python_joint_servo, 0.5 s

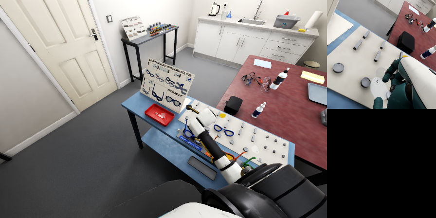R joints -4 27 104 -5 -78 71, 411 -438 68, 12 6 -99, 49 -87 1, 20, tips 17 22 107, 17 70 108, 6 44 64, -10 41 57, -22 42 52. Torso joints 462. Base. Head -23 47. Camera 63 -36 714, 63 -26 -73, -39 -92 0
arm.servo_j([-0.070, 0.465, 1.821, -0.095, -1.360, 1.237])
arm.gripper.move(0.020)
arm.move_thumb(0.017, 0.022, 0.107)
arm.move_index(0.017, 0.070, 0.108)
arm.move_middle(0.006, 0.044, 0.064)
arm.move_ring(-0.010, 0.041, 0.057)
arm.move_little(-0.022, 0.042, 0.052)
torso.move(0.462)
base.move(0.000, 0.000, 0.000)
head.move(-0.400, 0.822)

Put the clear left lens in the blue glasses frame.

arm.servo_j([-0.245, 0.350, 1.944, -0.132, -1.108, 1.013])
arm.gripper.move(0.005)
arm.move_thumb(0.017, 0.025, 0.106)
arm.move_index(0.018, 0.065, 0.106)
arm.move_middle(0.006, 0.044, 0.065)
arm.move_little(-0.021, 0.041, 0.052)
